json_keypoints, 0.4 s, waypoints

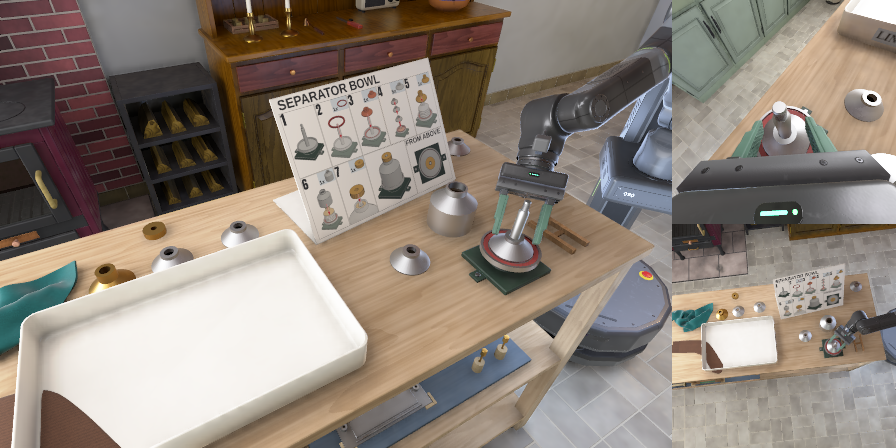R 762 -380 85, 71 2 -71, 2 -100 0, 60. Base. Camera 1406 -446 574, -69 -32 -64, -42 91 0
{"arm": {"points": [676.9, -382.1, 169.6, 760.9, -340.2, 84.8, 762.7, -420.0, 84.8]}, "base": [0.0, 0.0, 0.000]}

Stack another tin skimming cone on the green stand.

{"arm": {"points": [619.3, -390.0, 202.7, 704.1, -349.7, 118.0, 704.5, -429.5, 118.0]}}
